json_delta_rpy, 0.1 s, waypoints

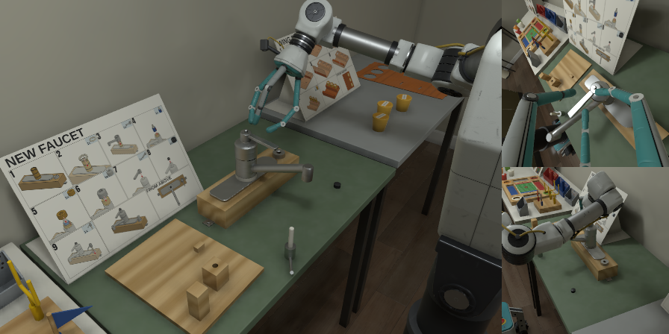R 552 -193 234, 8 64 -76, 25 -75 -61, 45, tips 0 -28 199, 25 15 199, -25 14 199. Base. Camera -18 521 718, 53 -64 -56, -77 -64 0

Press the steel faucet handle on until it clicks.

{"arm": {"position": {"x": 12.3, "y": 7.1, "z": 2.2}, "rotation": {"roll": -15.9, "pitch": -0.6, "yaw": 5.4}, "thumb": {"thumb_x": 0.0, "thumb_y": 0.3, "thumb_z": -0.5}, "index": {"index_x": 0.3, "index_y": 0.1, "index_z": -0.2}, "middle": {"middle_x": -0.1, "middle_y": 0.4, "middle_z": -0.4}}, "base": {"forward": 0.0, "left": 0.1, "turn_left": 0.0}}
